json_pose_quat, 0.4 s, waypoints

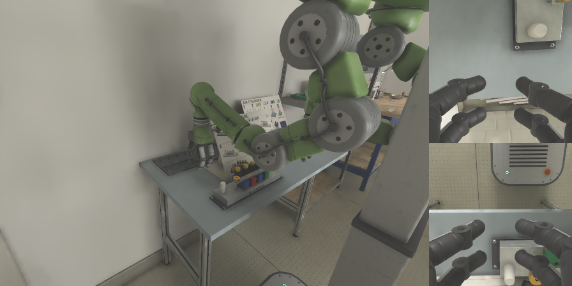R 229 -173 161, 0 0 -100, -2 100 0, 30, tips 18 -23 147, 18 23 147, -18 23 147, -18 -23 147. L 425 223 162, 0 0 -100, -100 9 0, 30, tips 19 23 147, 18 -23 147, -18 -23 146, -18 23 147. Base. Camera -143 639 551, 70 -59 -40, -63 -77 4
{"right": {"position": [0.229, -0.173, 0.161], "rotation": [0.000, -0.010, 1.000, 0.002], "gripper": 0.030, "thumb": [0.018, -0.023, 0.147], "index": [0.018, 0.023, 0.147], "middle": [-0.018, 0.023, 0.147], "ring": [-0.018, -0.023, 0.147]}, "left": {"position": [0.425, 0.223, 0.162], "rotation": [0.001, -0.676, 0.737, 0.002], "gripper": 0.030, "thumb": [0.019, 0.023, 0.147], "index": [0.018, -0.023, 0.147], "middle": [-0.018, -0.023, 0.146], "ring": [-0.018, 0.023, 0.147]}, "base": [0.000, 0.000, 0.000]}

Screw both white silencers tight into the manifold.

{"right": {"position": [0.229, -0.173, 0.139], "rotation": [0.000, -0.010, 1.000, 0.003], "ring": [-0.018, -0.024, 0.147]}, "left": {"position": [0.426, 0.222, 0.139], "rotation": [0.001, -0.676, 0.736, 0.002], "gripper": 0.029, "thumb": [0.019, 0.022, 0.147], "middle": [-0.018, -0.022, 0.145]}}
